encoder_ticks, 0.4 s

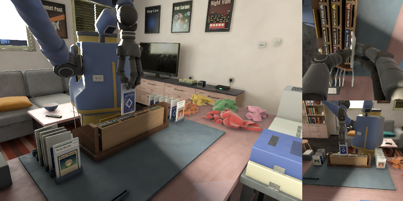R joints 140 20 -112 113 -68 39 156, 630 4 288, 3 1 -100, 90 43 4, 1, tips 0 -12 176, 15 12 177, -15 12 178. Torso joints 469. Base. Camera 1341 -219 436, -87 40 -28, 41 91 4
3636,2280,773,3329,1274,2492,3822,1,0,-12,176,15,12,177,-15,12,178,469,0,0,2048

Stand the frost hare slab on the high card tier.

3625,2283,775,3341,1279,2474,3835,0,0,3,169,15,0,172,-15,0,173,470,0,0,2048
